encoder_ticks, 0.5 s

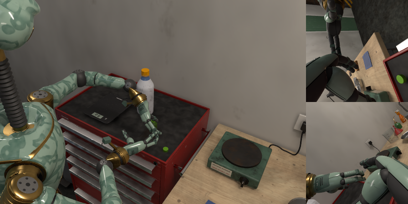R joints 57 14 86 107 -36 59 3, 413 134 179, 30 96 0, 96 -30 -1, 81, tips 13 -23 96, 17 101 99, 3 102 98. L joints 80 62 97 89 -59 -43 -102, 493 192 141, 66 -10 -74, 15 99 0, 70, tips 13 2 104, 18 -80 105, 4 -81 106. Torso joints 836. Camera 287 -627 867, 18 79 -58, 98 -21 2
2699,2208,3021,3260,1642,2715,2084,81,13,-23,96,17,101,99,3,102,98,2955,2755,3148,3066,1371,1554,886,70,13,2,104,18,-80,105,4,-81,106,836

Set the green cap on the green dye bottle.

2699,2208,3021,3259,1642,2715,2084,81,13,-23,96,18,103,96,3,102,98,2852,2722,3136,3013,1415,1626,759,50,13,-15,105,18,-67,106,4,-76,106,836
